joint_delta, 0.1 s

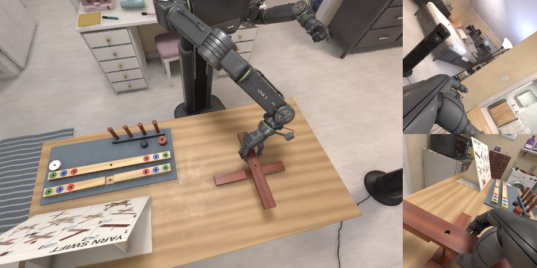R joints 97 -5 -143 50 97 -80 164, 650 -141 97, 39 -9 -92, -25 -97 0, 34, tips 13 16 105, 19 62 105, 5 62 105, -8 35 47, -18 35 43. L joints -37 19 55 140 91 -44 63, 352 367 268, 67 -74 3, -74 -65 19, 61, tips 13 11 103, 13 -89 104, 5 -37 62, -8 -34 56, -18 -33 50. Torso joints 738. Base. Camera 798 -442 767, -43 23 -88, 45 89 1

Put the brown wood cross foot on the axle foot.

R489498500491495503501485t503529490i499485497m500485495r500500500l500499501 L500500500500501500499499t500500500i500500500m500500500r500500500l499500500
